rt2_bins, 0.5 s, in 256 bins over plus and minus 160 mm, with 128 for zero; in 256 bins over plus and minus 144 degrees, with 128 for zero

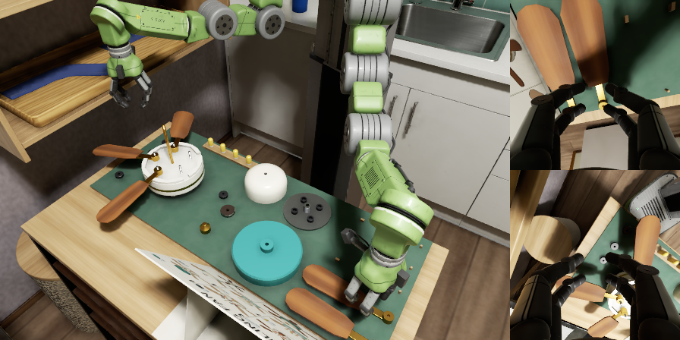R 554 -227 174, 0 1 -100, -81 59 0, 31, tips 19 -24 146, 18 23 147, -18 24 146, -18 -23 147. L 422 586 74, 0 -1 -100, -100 -6 0, 28, tips 19 22 146, 18 -22 147, -18 -22 146, -18 22 146. Base. Camera 812 760 786, -41 -59 -69, -81 59 -3

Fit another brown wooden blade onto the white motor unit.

0 128 128 128 128 128 128 192 128 128 128 128 128 128 128 128 128 128 128 128 116 149 115 128 128 139 198 128 128 128 128 128 128 128 128 128 128 128 128 128 128 128
